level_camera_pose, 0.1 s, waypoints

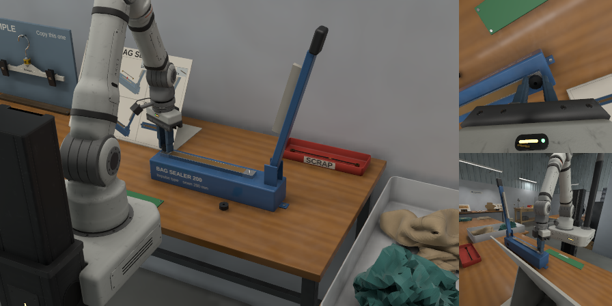R -197 902 1644, 0 100 -1, -67 1 74, 25. Base. Camera 1803, -1 49 87, 100 1 0
R451726661500600499433501574025 B500500500

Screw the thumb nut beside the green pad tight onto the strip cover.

R451726661500600499502501600015 B500500499
